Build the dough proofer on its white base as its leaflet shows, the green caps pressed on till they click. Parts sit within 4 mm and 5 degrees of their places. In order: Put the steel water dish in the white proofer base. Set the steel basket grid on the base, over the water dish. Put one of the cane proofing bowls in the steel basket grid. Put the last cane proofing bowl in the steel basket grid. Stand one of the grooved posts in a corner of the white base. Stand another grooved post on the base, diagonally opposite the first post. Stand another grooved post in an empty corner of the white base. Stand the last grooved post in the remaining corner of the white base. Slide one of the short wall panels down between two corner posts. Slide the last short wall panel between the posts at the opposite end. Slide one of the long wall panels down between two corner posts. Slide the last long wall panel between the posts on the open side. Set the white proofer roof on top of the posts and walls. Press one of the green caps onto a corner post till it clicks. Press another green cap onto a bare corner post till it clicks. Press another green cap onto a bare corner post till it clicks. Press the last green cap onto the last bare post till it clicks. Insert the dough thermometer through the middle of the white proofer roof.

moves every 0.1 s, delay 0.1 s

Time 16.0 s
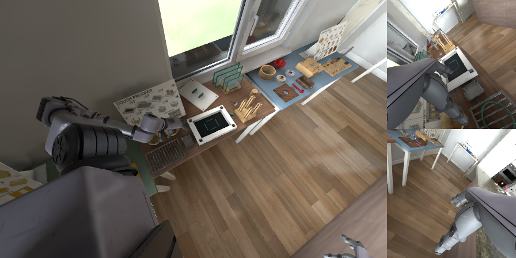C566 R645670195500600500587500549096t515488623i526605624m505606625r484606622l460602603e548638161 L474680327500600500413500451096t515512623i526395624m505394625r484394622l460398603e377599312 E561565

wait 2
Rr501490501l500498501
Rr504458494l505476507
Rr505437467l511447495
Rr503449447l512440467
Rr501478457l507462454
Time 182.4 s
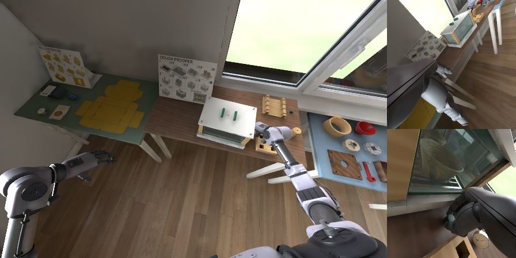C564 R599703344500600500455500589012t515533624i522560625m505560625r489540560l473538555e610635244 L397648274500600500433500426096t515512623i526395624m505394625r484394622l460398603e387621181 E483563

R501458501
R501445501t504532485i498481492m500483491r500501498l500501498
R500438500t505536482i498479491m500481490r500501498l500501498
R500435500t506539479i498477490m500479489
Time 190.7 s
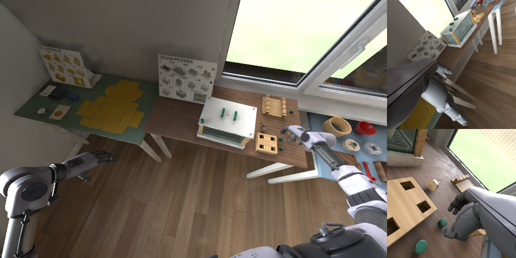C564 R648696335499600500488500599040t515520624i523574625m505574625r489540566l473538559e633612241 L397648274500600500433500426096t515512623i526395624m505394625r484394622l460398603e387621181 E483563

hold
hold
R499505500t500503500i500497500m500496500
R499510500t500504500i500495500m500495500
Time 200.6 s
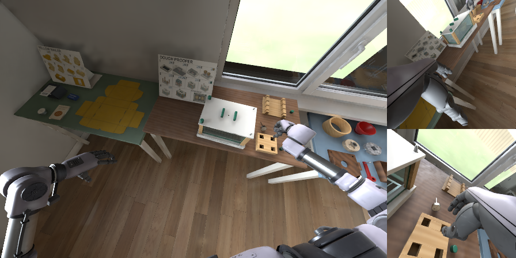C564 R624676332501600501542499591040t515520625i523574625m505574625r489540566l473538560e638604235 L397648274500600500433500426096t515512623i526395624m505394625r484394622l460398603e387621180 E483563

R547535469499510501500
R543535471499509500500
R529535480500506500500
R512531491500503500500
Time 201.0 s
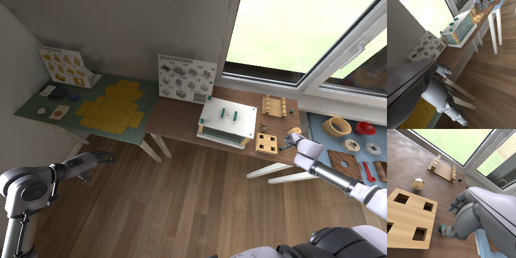C564 R643690320500600500553500585040t515520625i523574625m505574625r489540566l473538560e642597231 L397648274500600500433500426096t515512623i526395624m505394625r484394622l460398603e387621181 E483563

R501521498
hold
hold
hold
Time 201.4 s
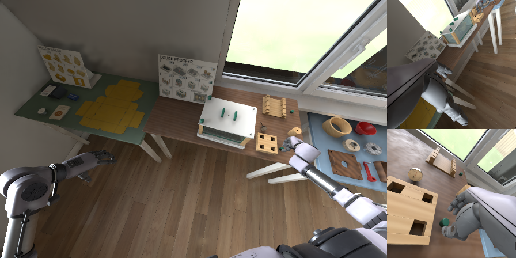C564 R644697319500600500555500584040t515520625i523574625m505574625r489540566l473538560e636610225 L397648274500600500433500426096t515512623i526395624m505394625r484394622l460398603e387621181 E483563

hold
hold
R501506499t500504500i500497500m500497500
R501512499t500506500i500496500m500495500
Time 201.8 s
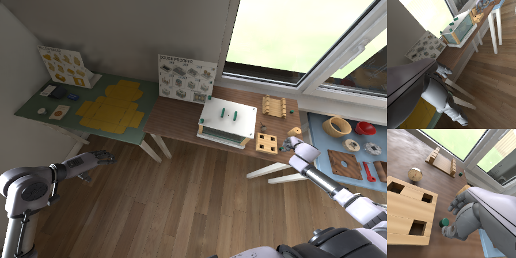C564 R644697319500600500555500584039t515520625i523574625m505574625r489540566l473538560e636610225 L397648274500600500433500426096t515512623i526395624m505394625r484394622l460398603e387621181 E483563

R499514499i500496500m500495500
R499512500t499505500i500496500m500495500
R500509500t499505500i500496500m500495500
R500506500t500505500i500496500m500495500
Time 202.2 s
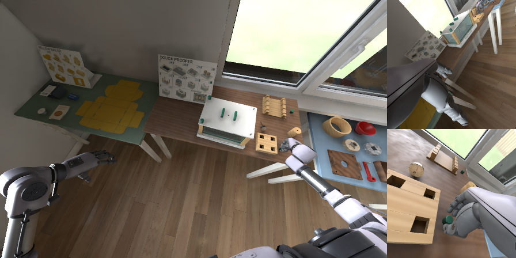C564 R644702318500600500555500584027t515526625i522569625m505568625r489540566l473538560e632617224 L397648274500600500433500426096t515512623i526395624m505394625r484394622l460398603e387621181 E483563

Rt500505500i500496500m500495500
Rt500505500i500496500m500495500
R501500500t500505500i500496500m500495500
Rt500500499i500496500m500500499
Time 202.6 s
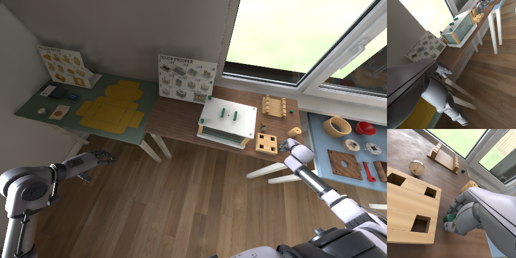C564 R644703318500600500555500584017t515531625i522564625m505563626r489540566l473538560e631619224 L397648274500600500433500426096t515512623i526395624m505394625r484394622l460398603e387621181 E483563

Rt500503499i500499500m500498499
Rt502520493i499493497m500491496r500500499l500500499
Rt504536485i499485495m500483493r500500497l500500497
Rt504534484i499484494m500483492
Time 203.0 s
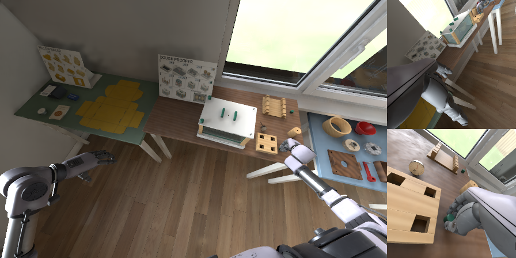C564 R644703318500600500555500584013t515534624i522562625m505561625r489540565l473538559e631619224 L397648274500600500433500426096t515512623i526395624m505394625r484394622l460398603e387621181 E483563

R500497500t504532485r500500497
R499484501r500500497l500500498
R495470504500499500500t504530486l500500498
R480463511500497500500t505532485i499482493m500481491r500500497l500500498
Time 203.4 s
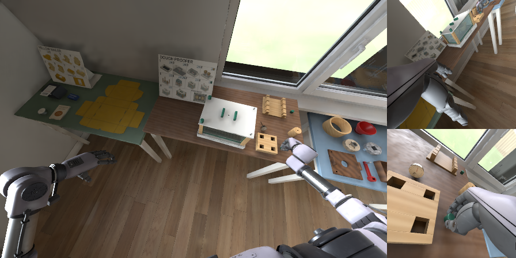C564 R644699319500600500555500584012t515536624i522563625m505562625r489540561l473538556e633616224 L397647274500600500433500426096t515512623i526395624m505394625r484394622l460398603e387621181 E483563

R464462518500494500500t505536481i498480492m500479489l500500498
R454462520500493500500t506540478i498478491m500477488r500501497l500501498
R452461518499492500500t507542476i498477490m500477487l500501498
R451461514499492501500t507541476r500501498l500501498
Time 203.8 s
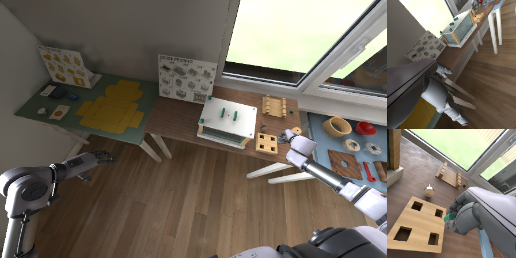C564 R629683325501600501548499588011t514536624i522562625m505562625r488541558l473539553e639603230 L397648274500600500433500426096t515512623i526395624m505394625r484394622l460398603e387621181 E483563

R449460511500492501500m500476487r500501498l500501498
R449461506500492500500
R449461503499492500500
R447462499499493501500
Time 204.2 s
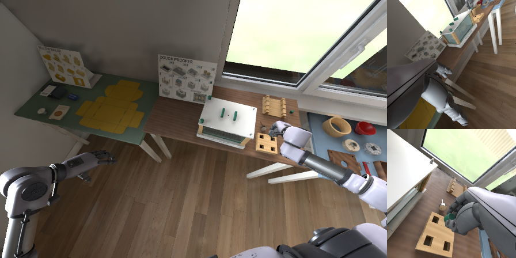C563 R608667329501600500537499593011t514536624i522562625m505562626r488542556l472540551e641596237 L397648274500600500432500426096t515512623i526395624m505394625r484394622l460398603e387621181 E483563

R447463496500493501500
R448464492500492500500
R450467490500492500500
R460483491500494500500
